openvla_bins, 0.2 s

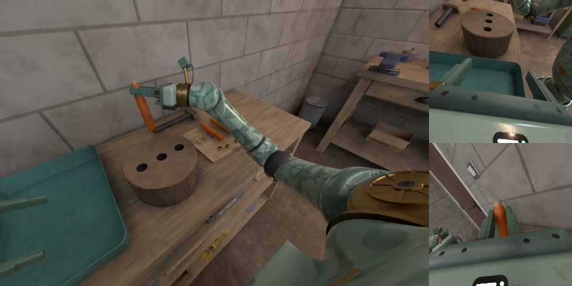R -224 -154 448, -99 -11 1, 6 -44 90, 22. L -340 158 295, 73 -5 68, 58 58 -57, 110. Base. Head -36 43. Camera 464, 0 -73 -68

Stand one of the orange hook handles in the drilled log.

130 146 104 138 114 147 42 128 128 128 128 128 128 255 128 128 128 128 128
